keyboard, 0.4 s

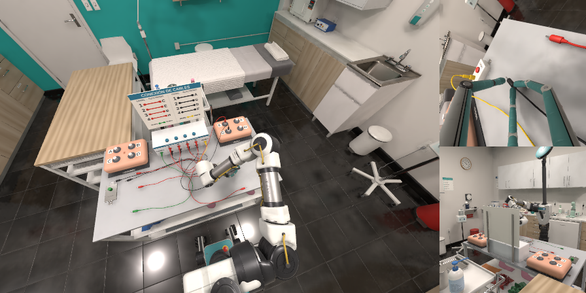R 112 940 425, 70 65 29, -61 76 -24, 17, tips 0 -26 200, 8 5 200, -8 5 201. Base. Camera 974, 0 84 55, 100 0 0

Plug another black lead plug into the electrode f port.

> d4 r28 w21 i3 e5 j6 x15
